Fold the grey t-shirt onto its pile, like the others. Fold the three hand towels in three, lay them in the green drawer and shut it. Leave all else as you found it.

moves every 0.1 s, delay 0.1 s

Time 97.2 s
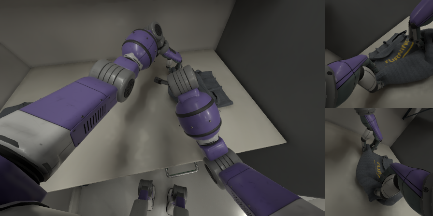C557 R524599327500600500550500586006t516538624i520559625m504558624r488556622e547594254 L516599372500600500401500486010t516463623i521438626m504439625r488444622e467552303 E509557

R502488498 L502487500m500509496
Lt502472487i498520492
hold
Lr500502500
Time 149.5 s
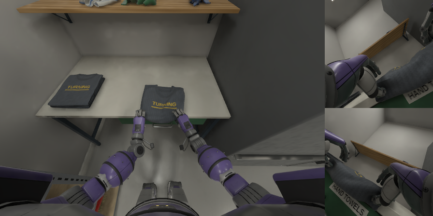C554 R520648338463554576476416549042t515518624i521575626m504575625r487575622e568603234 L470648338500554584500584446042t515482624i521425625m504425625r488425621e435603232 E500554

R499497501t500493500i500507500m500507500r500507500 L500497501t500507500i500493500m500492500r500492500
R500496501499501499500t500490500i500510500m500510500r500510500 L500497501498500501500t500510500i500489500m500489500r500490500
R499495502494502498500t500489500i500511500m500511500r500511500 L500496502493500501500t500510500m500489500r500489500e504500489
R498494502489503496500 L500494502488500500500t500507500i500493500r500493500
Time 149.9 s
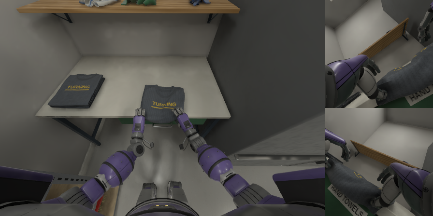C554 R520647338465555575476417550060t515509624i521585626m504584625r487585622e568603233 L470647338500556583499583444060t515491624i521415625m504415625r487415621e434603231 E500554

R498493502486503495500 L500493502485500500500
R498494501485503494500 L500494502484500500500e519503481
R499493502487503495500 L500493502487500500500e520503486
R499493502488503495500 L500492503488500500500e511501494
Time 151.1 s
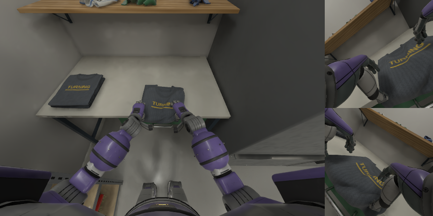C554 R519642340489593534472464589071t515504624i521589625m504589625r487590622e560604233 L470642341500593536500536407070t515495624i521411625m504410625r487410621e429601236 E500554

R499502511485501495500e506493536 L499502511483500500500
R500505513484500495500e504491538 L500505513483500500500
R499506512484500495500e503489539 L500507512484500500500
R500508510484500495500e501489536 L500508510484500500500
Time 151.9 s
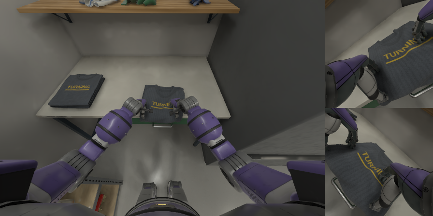C554 R519647346500600500471500596071t515504624i521589625m504589625r487590622e562599256 L470647346500600500500500400070t515495624i521411625m504410625r487410621e430597257 E500554

R500507501 L499507501
R500504503 L499504503
R500503506 L500502506
R500502509e502496511 L500502510499500500500
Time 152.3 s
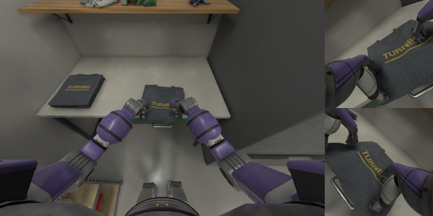C554 R519649347500600501471499596070t515504624i521589625m504589625r487590622e561599257 L470649347500600501500501400069t515495624i521411625m504411625r487410621e431597257 E500554

R500502513e505493516 L500502513
R501503515e503492517 L500502515
R501502512 L500501512i500498500m500499501
R501502507m500502501
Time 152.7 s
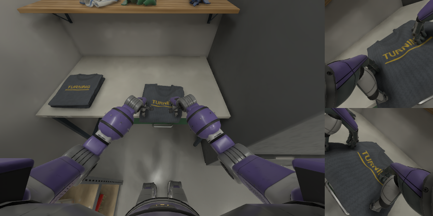C554 R519649352500600501471499596070t515503624i521589625m504588625r487590622e562597262 L470649352500600500500500400068t515496624i521412625m504412625r487410621e433596261 E500554

Lm500498501
Rt500501501 Li501498500
Rt501502501 Li501497500
Ri500502500m500503501 Lt501501500
Lm500498500
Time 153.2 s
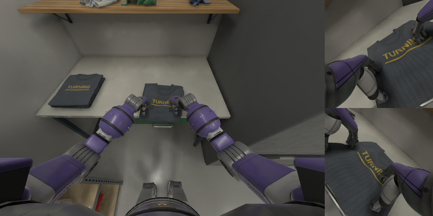C554 R519649352500600501471499596070t515503625i521589625m504588625r487590622e562596264 L470649352500600500500500400069t515495624i521411625m504411626r487410621e433595262 E500554

Rt500502500r501500499 Li500498500
Rt500501500i499500500m500501500r500498500 Lm500498500
Rt500505500i500497500m500498500r500494500 Lm500498500
Rt500507500i500495500m500497499
Rr500495500
Rt500504500m500498500r500496500
Ri500497500m500498501r500496500
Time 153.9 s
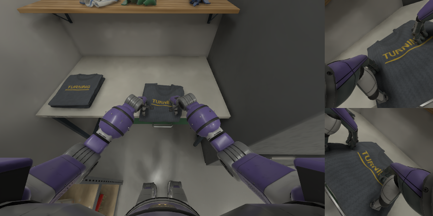C554 R519649353500600501471499596064t515508625i521586625m504586625r488584622e562596264 L470649352500600500500500400070t515496624i521411625m504410625r487410621e433595262 E500554

Rt500501500r500496500
Ri500498500
R501503501m500499500 L499502502t500501501
R501503502t500501500r500498500 L499502503
R501503503 L500502504
R501503504t500501500 L500502505t500499500i499500500m500499500r500503500
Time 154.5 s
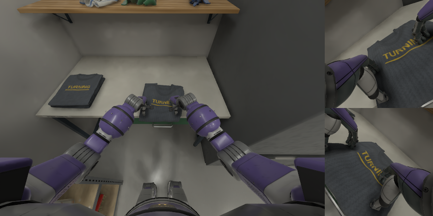C554 R519649353500600501471499596063t515507625i521585625m504584625r488581622e562596264 L470649353500600500500500400070t515496625i521410625m504410625r487410621e433595263 E500554

R501503504 Lt500494500i500503500m500502500r500506500
Lt500488500i500506500m500503500r500505500
Lt500486499i500507500m500504500
Lt500490499m500504500r500503500
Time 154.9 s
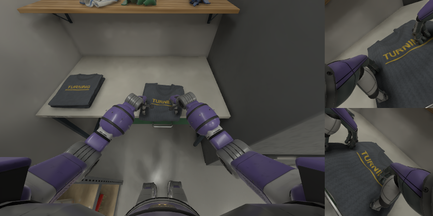C554 R519649354500600500471500596063t515506625i521584625m504583625r488579622e561595265 L470649354500600500500500400065t515493625i521413625m504412625r487415621e434595264 E500554

Lt500496499i500505500m500505500r500505500
Lt500499500i500505500m500506500r500508500
Lr500507500
hold
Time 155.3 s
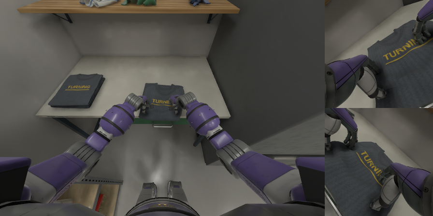C554 R519649354500600500471500596063t515506625i521584625m504583625r488579622e561595265 L470649354500600500500500400052t515485624i521418625m504417625r487420621e434595264 E500554

R499497497502497501500t500501500i500502500m500502500r500502500 L498496499502500500500t500502500i501500500m499500500r500499500
R497489494504492502500m500503500r500505500 L497488496505500500500i500500499m499500500r500497500
R496486491506490502500t500496500i500508500m500508500r500512500 L496486494507500500500t500508500i500494500m500494500r500489500
R497487490507490502500t500499500i500502500m500503500r500507500 L496488493507500500500t500502500i500499500m500499500r500495500
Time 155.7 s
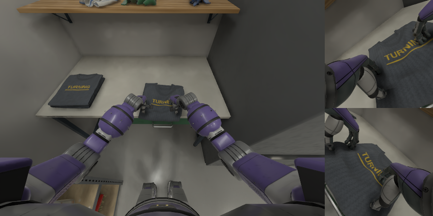C554 R518647353499600503466497594064t515506624i521585625m504585625r488581622e563596263 L470647353500600503500503400052t515486624i521420625m504419625r487422621e432595261 E500554

R499494488507493503500t500494500i500507500m500507500r500509500 L498493490508500500500t500507500i500494500m501494500r500492500
R501498486508496504500t500498500i500502500m500502500r500503500 L499498487509500500500t500501500i500499500m500499500r500499500
R501501483509499505500t500495500i500505500m500505500r500506500 L500502483510500500500t500507500i500493500m500493500r500493500
R501502480510500505500t500498500i500502500m500502500r500502500 L500502481510500500500t500501500i500499500m500499500r500499500
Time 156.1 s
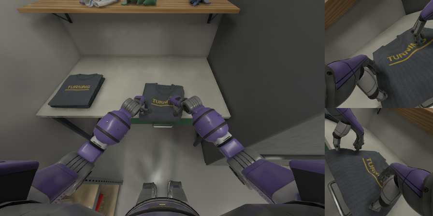C554 R517643349494599513457486589075t515502625i521592626m504592625r488592622e569597257 L469643350500599515500515401062t515492625i521415625m504414625r487414622e429598254 E500554

R501503480509500505500t500497500i500503500m500504500r500504500 L500503480511500500500t500506500i500494500m500494500r500494500
R501503480509500505500m500502500r500502500 L500503480511500500500t500502500i500498500m500499500r500499500
R501504484509500505500t500498500i500502500m500503500r500503500 L500504482510500500500t500507500i500493500m500493500r500493500e499504471
R500505486510500504500t500498500i500502500 L500504485510500500500t500502500i500498500m500498500r500498500
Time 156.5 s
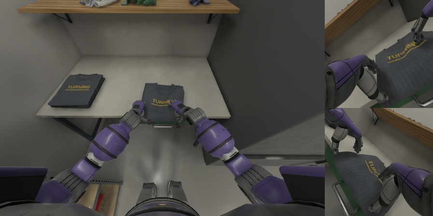C554 R518644341487596526459471586081t515499625i521595626m504595625r488596622e573600245 L469644343500595530500530405072t515496625i521410625m504409625r487409622e428600241 E500554

R501505490510500505500 L500505489511500500500t500506500i500494500m500494500r500494500
R501506492511500505500t500498500i500502500m500501500r500501500 L500506492512500500500t500502500i500498500m500498500r500498500
R502508494511500505500t500499500m500501500 L500508493513500500500t500504500i500496500m500496500r500496500
R501510494511500506500t500499500m500502500r500501500 L500509494513500500500
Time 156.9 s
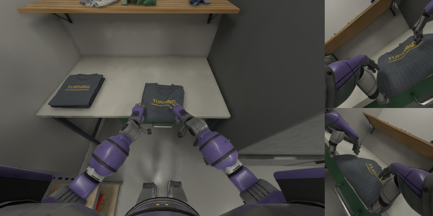C554 R518645338481590540461456581085t515497625i521597626m504597625r488597622e573601235 L469645339500590544500544410082t515502625i521404625m504404625r487404622e430602231 E500554

R502510495511500506500m500501500r500501500 L500510494513499500500t500502500m500498500r500498500e530505477
R502510496511500505500t500499500i500501500m500501500r500501500 L500510495512499500500i500499500e532504481
R502509497510500505500m500501500r500501500 L500510496511500500500t500501500m500499500r500499500e525502488
R502509497510500505500 L500510496510500500500r500499500e508501497
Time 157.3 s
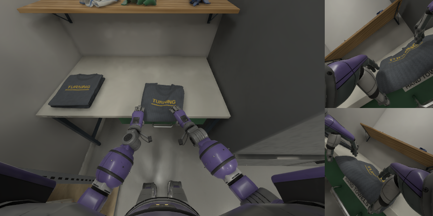C554 R518648336474581553465441573088t515496624i521598625m504598625r488598622e572602230 L468648337500580559500559420087t515504625i521402625m504402625r487402622e441604222 E500554

R502508497510500504500t500499500m500501500r500501500 L501508497510500500500t500502500i500499500m500498500r500498500
R501507497510500504500 L500506498512500500500m500499500
R501505499510500505500 L499504500513500500500
R502504504509500505500 L500503504511500500500
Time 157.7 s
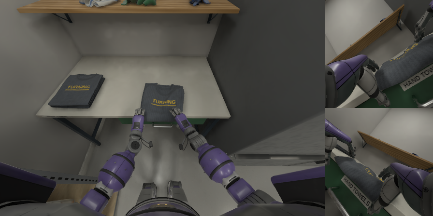C554 R519651335469570564469429563090t515494624i521599625m504599625r488599622e569602229 L469652336500571570500570429090t515506625i521401625m504401625r487400622e439604223 E500554

R502503509507500504500 L501502508508500500500
R502502514506500503500 L501502514507501500500
R501502517506500503500 L500502517507501500500
R501502516506500503500 L499502515506500500500
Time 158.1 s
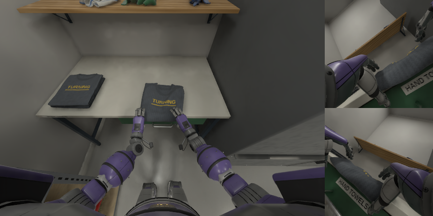C554 R519652338465561572473421555090t515494624i521599625m504599625r488599622e567603235 L469652339500561580500580439090t515506625i521401625m504401625r487400622e436604232 E500554

R501501512505500503500t500501500m500499500r500499500 L500501511506500500500t500497500i500502500m500502500r500502500
Rt500505501i500497500m500498500r500494500 Lt501497501m500501500
R501499501501501500500t500502500m500497500r500498500 Lt501490502i499506501m500503500r500506500
R501498500t500504500m500498500r500495500 L500498499t500498500i500502500m500503500r500503500
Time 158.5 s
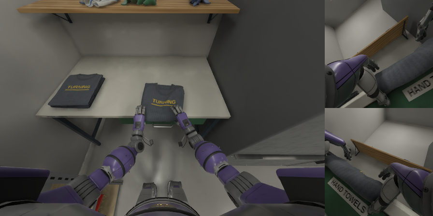C554 R520652343463554575477416549088t515495625i521598626m504598625r488598622e564603241 L469652344501554584499584446087t515504625i521402625m504402625r487401622e437603239 E500554

R501497500500500500500t500511501i500495501m500496500r500497500 L500497499t500495501i500503501m500502500r500505500
R501496500t500503500i500497500r500498500 L499496500t500505498i500500499m500502500r500501500
R501496499t500505500i500496500r500496500 L500495500t500501499i500503500m500504500r500503500
R500495498t500513500i500492500m500495500r500496500 L500494499i500502499
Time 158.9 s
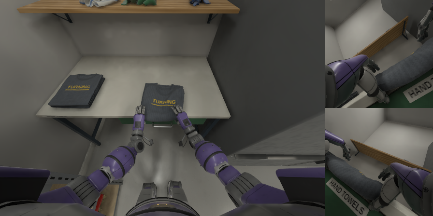C554 R520651343464554576476416549076t515503625i521593626m504594625r488593622e564603241 L469651344500554584499584446080t515500626i521406626m504404625r487406622e437603238 E500554

R500494498t501517500i500490500m500494500r500495500 L500494498t500498500i500504500m500505500r500504500
R501493497t501525498i499485500m500490500r500496500 L500494497t500497500
R501492498t500497499i500501499m500499500r500499500 L500493497t500497500
Rt499488498i500507499r500502500 L500495498t500497500
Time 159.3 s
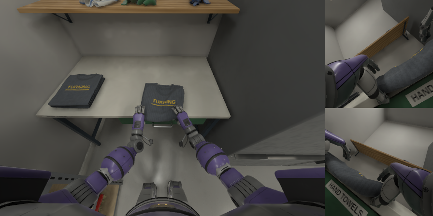C554 R520649342464555575476416549056t516514625i521582626m504588625r488588622e566603238 L469649343501554584499584446075t515500625i521410626m504410625r487410622e436603236 E500554

Rt498482499 Lt500497500
Rt499491499 Lt500497500i500503500m500502500r500504500
Rt499499500 Lt500491500i500506500m500504499r500506500
Lt500501500i500499500m500501500r500501500
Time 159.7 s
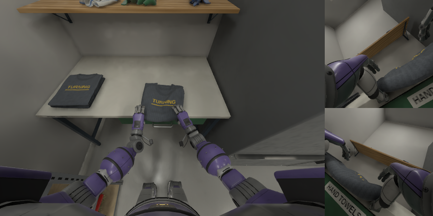C554 R520648342464554576476416549072t515502624i521589625m504589625r488590622e567603237 L469647343500554584499584446071t515497625i521411626m504411625r487411622e435603235 E500554

Lt500495500i500502500m500502500r500504500
Lt500503500i500497500m500498501r500496500
Rt500503500i500497500m500499500r500499500 Li500500499m500501500r500499500
R500501499t500504500r500494500 L500501499t500501500r500500499
R501502498t500502500r500497500 L500502498t500495500i500503500m500503500r500505500
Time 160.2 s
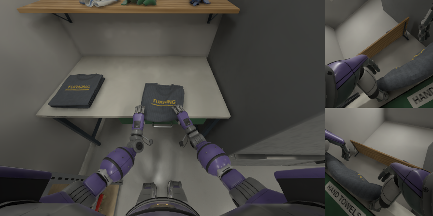C554 R520648342464554576476416549070t515504624i521589625m504589625r488590622e566603237 L469647343500554584499584446067t515494625i521412625m504412626r487413622e435603235 E500554

R501503497501500500500t500505500i500497500m500495500r500496500 L500504497501500500500t500499499i500504500m500503500r500503500
R502503498t500508500i500495500m500498500r500495500 L500504497t500497499i500505500m500504500r500502500
R501503498t500501500i500498500m500499500r500499500 L500503498t500497500i500505500m500505500r500503500
R502503498t500504500i500495500m500496500r500496500 L500503498t500495500i500505500m500505500r500504500
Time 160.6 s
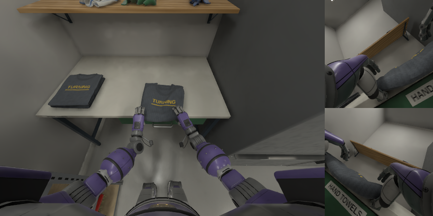C554 R521649341464554576477416548061t515509624i521584625m504585625r488585622e566603237 L469649342500553585499585447061t515492624i521416625m504416625r487416622e435603235 E500554

R501504497501500501500t500505500i500495500m500495500r500495500 L500503498501500500500t500495500i500505500m500505500r500505500
R501503498t500505500m500494500r500495500 L500503497t500496500i500504500m500504500r500504500
R501503498t500504500i500495500m500495500r500495500 L500503498t500496500i500505500m500505500r500505500
R501502499t500504500i500496500m500495500r500495500 L500503498t500496500i500505500m500505500r500504500
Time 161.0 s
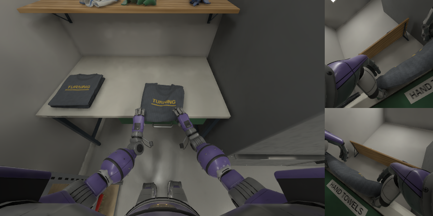C554 R521650340463553577477415547051t515515624i521579625m504581625r488579622e566603237 L469650341500552585499585448050t515487624i521422625m504422625r487421622e436603235 E500554

R501503498i500496500m500495500r500495500 L500502498501500500500t500496500m500505500r500505500
R501502498501500500500t500505500i500496500m500495500r500495500 L500502498t500496500i500504500m500504500r500505500
R501502498i500496500m500495500r500494500 L500502499t500496500i500504500m500505500r500505500
R501502499t500505500i500496500m500495500r500495500 L500502499t499495500i500504500m500505500r500505500
